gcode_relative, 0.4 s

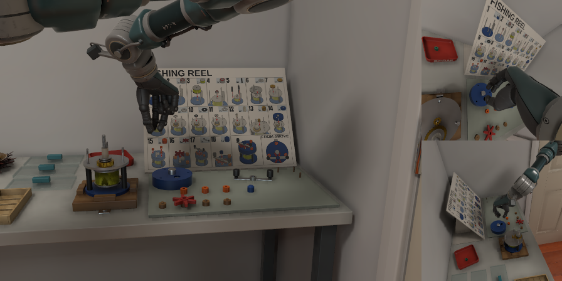R 543 -319 155, 0 0 -100, 85 -53 0, 13, tips 15 32 124, 24 61 125, 6 61 125, -10 40 66, -21 39 59. Base. Camera -369 -321 361, 96 -14 -26, -14 -99 1

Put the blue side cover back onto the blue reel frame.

G91 G1 X12.5 Y-30.9 Z-60.3 A0.0 B0.0 C0.0 S13.2
